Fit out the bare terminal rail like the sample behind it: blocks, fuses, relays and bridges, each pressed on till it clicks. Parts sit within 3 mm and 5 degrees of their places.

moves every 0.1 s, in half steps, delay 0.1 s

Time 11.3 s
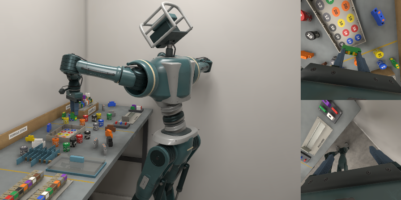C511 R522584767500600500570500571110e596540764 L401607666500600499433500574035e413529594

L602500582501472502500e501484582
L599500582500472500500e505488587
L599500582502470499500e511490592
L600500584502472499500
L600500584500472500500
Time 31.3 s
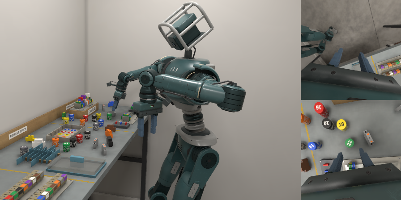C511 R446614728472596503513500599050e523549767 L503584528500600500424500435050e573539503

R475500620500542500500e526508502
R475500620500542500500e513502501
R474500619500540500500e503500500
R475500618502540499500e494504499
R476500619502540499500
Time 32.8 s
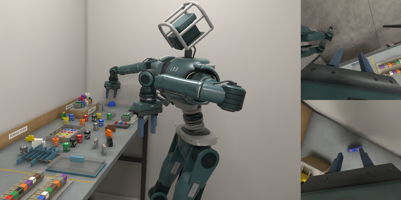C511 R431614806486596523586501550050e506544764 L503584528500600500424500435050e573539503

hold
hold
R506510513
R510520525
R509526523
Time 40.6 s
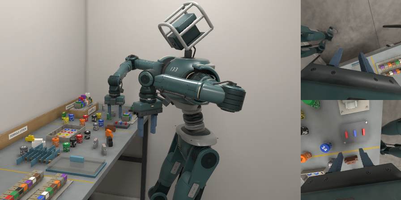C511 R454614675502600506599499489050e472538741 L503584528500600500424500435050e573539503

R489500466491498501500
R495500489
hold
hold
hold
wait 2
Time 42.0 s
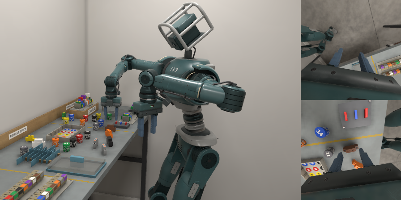C511 R450615666501600500600499491050e468539736 L503584528500600500424500435050e573540503

R499542498
R500526500
hold
hold
hold
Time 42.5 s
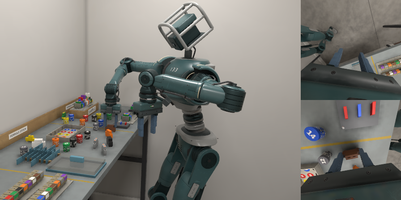C511 R450624666500600499600500492050e466543734 L503584528500600500424500435050e573540503

R500500500
hold
R499500498
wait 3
R500500500500500500472
hold
hold
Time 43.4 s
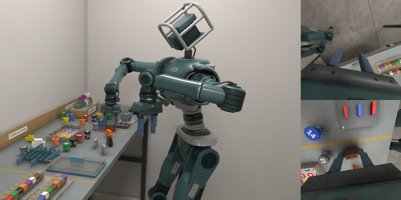C511 R450625666500600499600500492046e466543734 L503584528500600500424500435050e573540503

hold
hold
hold
R500484500
R500458500
R506432515500502500500
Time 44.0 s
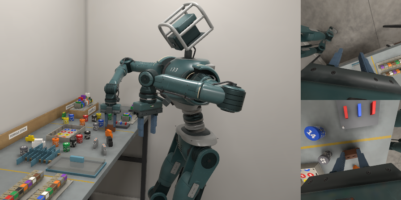C511 R450624666500600499600500492035e466542734 L503584528500600500424500435050e573540503

R516418540e540466550
R525428573502504499500
R534460601502504499500
R540490616500506497500
R542500622500506500500
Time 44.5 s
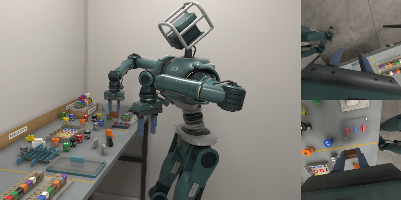C511 R454607679499600500599501489035e479537749 L503584528500600500424500435050e573539503

R540502623500506500500
R539502622502506499500e644540555
R539500622502506499500e645546540
R541500621502506499500
R535508602
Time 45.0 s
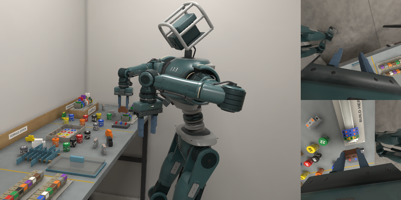C511 R465607711500600499599500484035e516547767 L503584528500600500424500435050e573540503

R525522573502504499500
R510524539
R503514515
hold
hold
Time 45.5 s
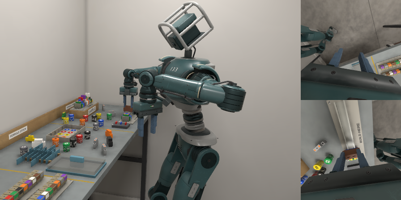C511 R470611727501600500598499481035e533551768 L503584528500600500424500435050e573539503

hold
R496522498
R495542496500498500500
R497548495
R498540497e490504500
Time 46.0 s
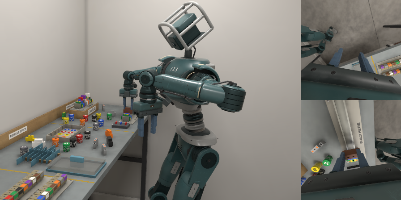C511 R470615727501600500598499482035e532550768 L503584528500600500424500435050e573539503

R499532498e496506501
R499522498e496502501
R499518498e497496502
R500518500e493496500
R500526500
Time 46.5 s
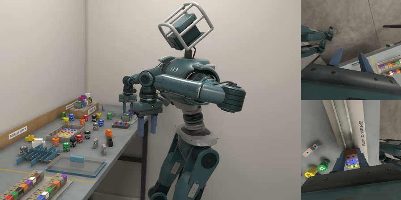C511 R470622726500600500598500482035e530550768 L503584528500600500424500435050e573540503

R500532500
hold
hold
hold
hold
R500518500
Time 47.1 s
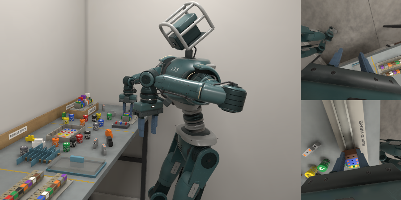C511 R470622726500600501598500482035e529550768 L503584527500600500424500435050e573540503

R500506500
R500500500
R500496500
hold
hold
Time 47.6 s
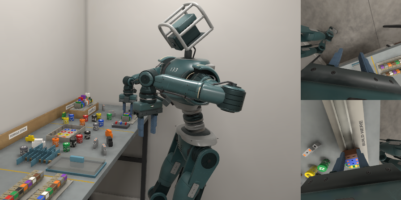C511 R470622726500600500598500482035e530550768 L503584528500600500424500435050e573540503

R500496500500500500515
hold
R500496500
R500500500499500498500
R499496498
R500476493500502500500
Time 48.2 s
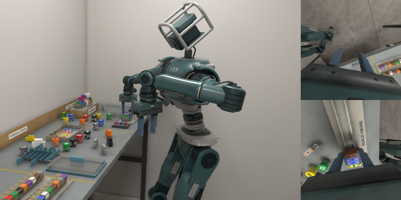C511 R470622726500600500598500482050e530550768 L503584528500600500424500435050e573540503

R497456478500508500500
R487462440500520500500
R477482401500534497500
R473496382500540497500
R472498380500542500500
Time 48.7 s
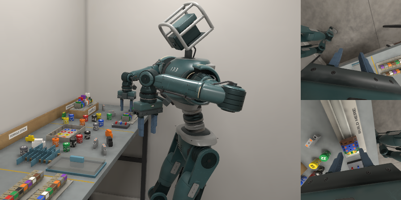C511 R467615715500600500595500469050e519547767 L503583528500600500424500435050e573540503

R473498377500544500500e356466445
R473500377500544500500e358464426
R473500377500544500500e366466411
R472500380500542500500e383474404
R473500377499542498500e395480393
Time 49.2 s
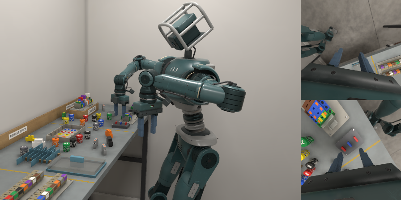C511 R460614683500600501577500436050e482539751 L503584528500600500424500435050e573540503

R471500376498542501500
R471498379498542501500
R474498379500542500500
R473500377500542500500
R471500376498544501500
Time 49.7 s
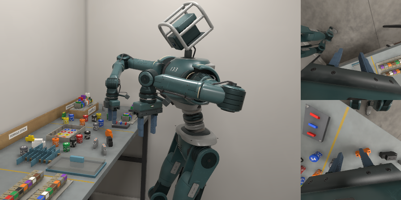C511 R453614651501600500548500412050e460536722 L503584528500600500424500435050e573539503

R471500379498542501500e472504383
R471498379500542500500e481504379
R471498379500542500500e490510382
R474500384498540501500e499512388
R478500406498532501500
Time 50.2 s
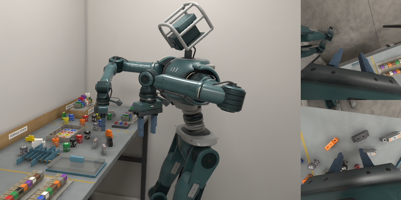C511 R445614619501600500511500401050e453538691 L503584528500600500424500435050e573540503

R484500435498522501500
R490500468498512501500
hold
hold
hold
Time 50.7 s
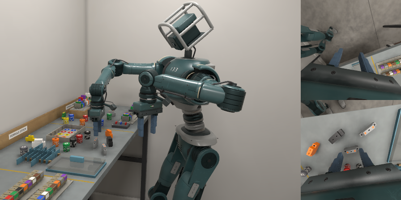C511 R442614604501600499493499400050e454540676 L503584528500600500424500435050e573539503

R500500500
R500504500
R496522501503500500500
R494542502503498500500
R494548502
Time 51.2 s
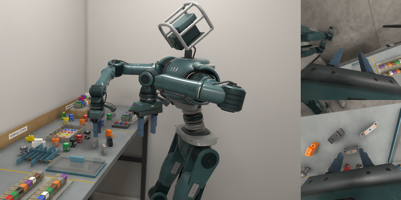C511 R442617604500600500493500400050e454541676 L503584528500600500424500435050e573539503

R498544501
R500526500
hold
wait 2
R498500501500500500472
hold
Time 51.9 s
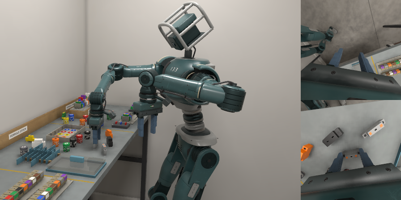C511 R441624604500600500494500400050e454546674 L503584528500600500424500435050e573540503

R500500500
hold
hold
hold
R500484500
R500458500
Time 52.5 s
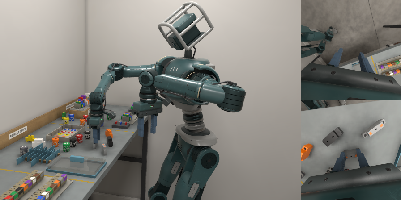C511 R441624604500600500494500400035e454545675 L503584528500600500424500435050e573540503

R503432515500496500500
R513418542500486500500
R519430575500476500500
R524460603500466500500
R528488620500462500500
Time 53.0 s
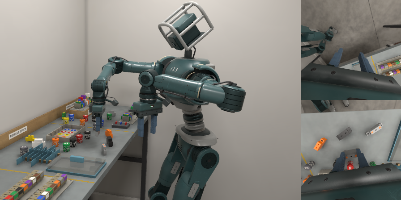C511 R443609612499600500503500400035e453536685 L503584528500600500424500435050e573539503

R529500624502460499500
R530502626502460499500
R530502626502458499500e535492620
R531502625500458500500e547494619
R531502625500460500500
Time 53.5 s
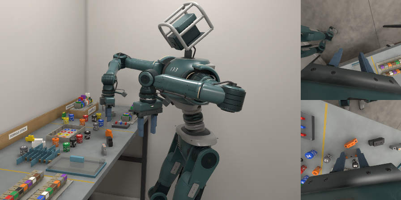C511 R451607647499600500541500409035e460533723 L503584528500600500424500435050e573540503

R529502624502460499500
R529502624502460499500
R529502624502458499500
R530502623500460500500
R529502624500460500500
